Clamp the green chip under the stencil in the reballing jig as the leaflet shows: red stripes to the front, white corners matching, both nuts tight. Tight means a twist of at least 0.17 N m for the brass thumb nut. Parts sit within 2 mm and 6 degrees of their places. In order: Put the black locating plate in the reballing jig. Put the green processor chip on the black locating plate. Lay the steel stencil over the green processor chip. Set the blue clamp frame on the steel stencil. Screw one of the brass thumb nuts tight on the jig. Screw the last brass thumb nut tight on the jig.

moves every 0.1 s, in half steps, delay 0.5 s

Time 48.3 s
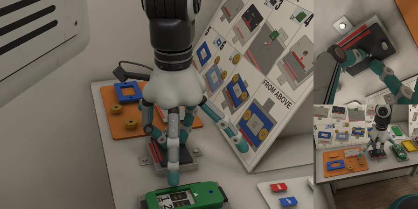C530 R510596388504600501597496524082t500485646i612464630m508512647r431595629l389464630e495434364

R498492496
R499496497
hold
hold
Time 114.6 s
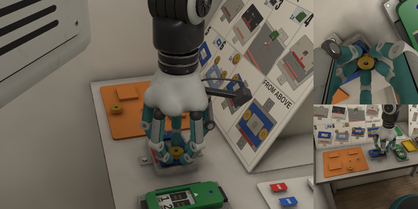C530 R510594379500600500411500454029t500478647i522493647m513518646r487518647l478493647e498432360

R499498497500502500500t500503500i497501500m499499501r502497500l503500500
R499498497500504500500t500505500i494502500m498497501r503495500l505501500
R499498497500506500500t500505500m497496500r503495500l505501500
R501498498500516500500t500505500i494502500m496495500r504495500l505502500
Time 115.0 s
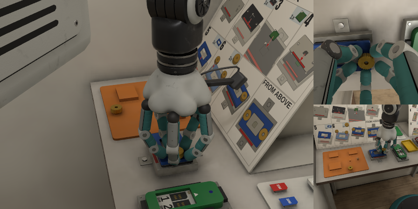C530 R510594379500600500431500428029t500478647i522493647m513518646r487518647l478493647e498432360

R499498497500550500500t500500499i499500499m496495499r501499499l501500499
R499500497502584501500t500505498i493503496m496495497r504493496l506502497
R501500498502598501500t500511494i485506491m492489492r509486491l514504492
R501498498500600500500t500517491i478508486m488484487r513482486l521506487
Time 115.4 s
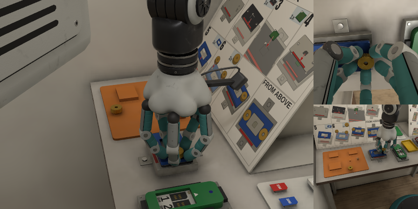C530 R510594379500600500429500429023t500481647i519494647m512517647r489515647l481494647e498432360

R500498500500602500500i478508486m488483487r513481486l522506487
R498498499500602500500
R499496497500602500500l520507488
R499496497500602500500i479509487m488484488
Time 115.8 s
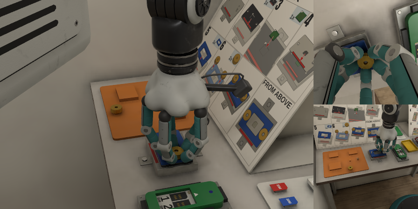C530 R510594379500600500406500467020t500481647i518494647m511514647r490514647l482494647e499432360

R499498497500602500500r512481486
R499498497500602500500
R499496497500602500500
R499496497502602501500
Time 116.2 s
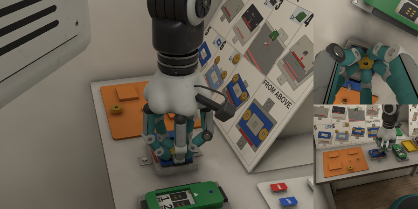C530 R510594379500600500409500542018t500483647i516493647m510514646r491514647l484494646e498432360

R499496497502602501500
R500496500499602502500i480510487r511480486l520507487
R500496500499600502500
R499496497500600500500
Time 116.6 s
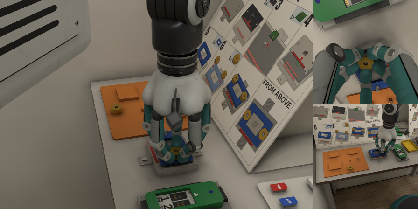C530 R510594379501600500465500594018t500483647i516494647m510514646r490514647l483494646e498432360

R499496497500590500500
R498496499500578500500
R498496499500574500500
R499496497500572500500
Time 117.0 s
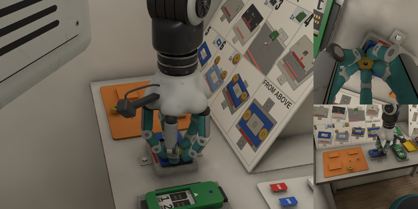C530 R510594379500600500540500592018t500483647i516494647m510514646r490514647l483494646e499432360

R499496497500572500500t500515491i480510487r509478486l521504487
R498496499500572500500
R500496500500572500500i480511487m485486487r507477486l521501488
R498496499501572498500
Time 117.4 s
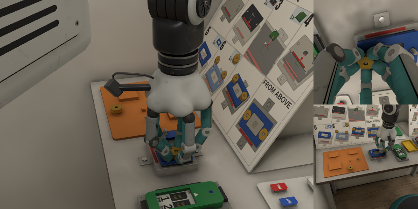C530 R510594379500600500587500549018t500483647i516494647m511513646r491515647l483495646e498432360

R499496497501572498500i482512487m483489488r506475486l522497488
R499496497502572501500i483514488m481490489r506476486l523495488
R499496497502572501500m480491489l523494488
R499496497500572500500i483516488r506475486l523493488
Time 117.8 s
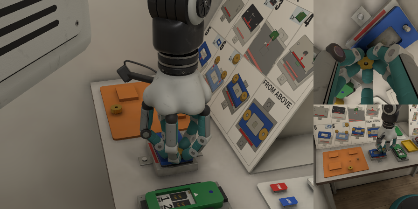C530 R510594379500600500600500496019t500483647i516494647m513511646r493516647l483498646e498432360

R499496497500572500500i484516487m478492488l524492487
R499496497500570500500
R499496497500556500500i485517488m476493488r505474485l522499487
R498498495500536500500i487516490r505471484l515511490
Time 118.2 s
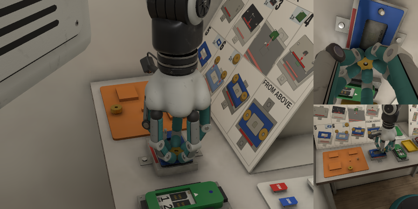C530 R510594379500600500584500446018t500483646i515492646m514510646r492515647l483499646e499432360

R495498493500526500500i489509492m481492489r505470483l513517490
R492500493499526502500i490502495l512517491
R492502493499526502500i493499497m486491490l513517490
R492504493499526502500t500512493i494498498m487493492
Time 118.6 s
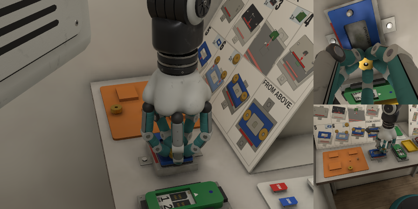C530 R510594380500600500547500412018t500485645i513495645m513510645r491518648l492485643e499432360

R491504492499542502500t500507496i500498501m492497496r504477488l508514494
R491506495497562501500i492498496m496492496r510484490l508513494
R493508496497570501500i489500493m495491494r511485490l509513493
R495510497499568502500t500504498i490501494m494492495r507487493l509511494
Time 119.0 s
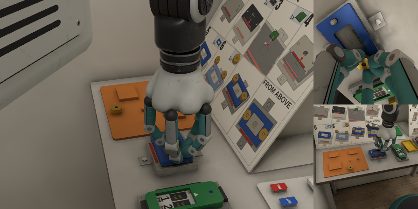C530 R511594380500600501527501404016t500486645i511503643m507512644r491519648l489486644e499431360

R497510498500544500500t500505497i489503493m492492494r506486492l510510493
R497510498500516500500i488504492m490492493r505484491l512509492
Rt500506497i487505492m489491493r505483491l513509492
Rt500507496i485506491m488490492r505482490l514509491
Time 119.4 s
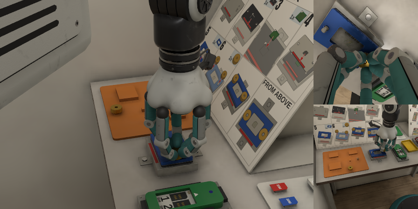C530 R510593379500600500491500400012t500488644i512498645m509511644r493514646l488489645e498431360

R500500500500500500500t500508496i484506490m487490491r506481489l515509490
Rt500509495i483506489m487489490r506480488l516510489
hold
hold
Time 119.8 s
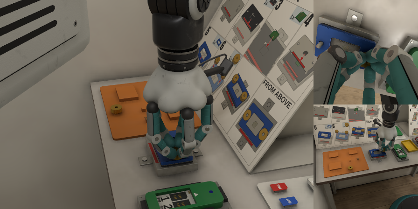C530 R510593379500600500465500406012t500489644i513495645m512509644r497516645l487492645e498431360

R499498497
hold
hold
hold
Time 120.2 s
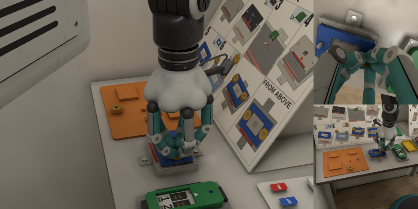C530 R510593379500600500465500406012t500489644i512495645m512509645r497516646l487492645e498431360

hold
R498504499t500507495i486506490m488490491r508483489l514508490
R497510498500498500500t500500499i495503496m494497496r502491495l506505496
R497510498500494500500t500491502i505499500m500506500r495501499l495502500
R497510498499484502500t500489503i509498502m502509502r493505501l492501502
R497508498499450502500t500487504i511498503m503510503r491505502l490501503
R498508496500418500500i511497504m502511504r491504503l491500503
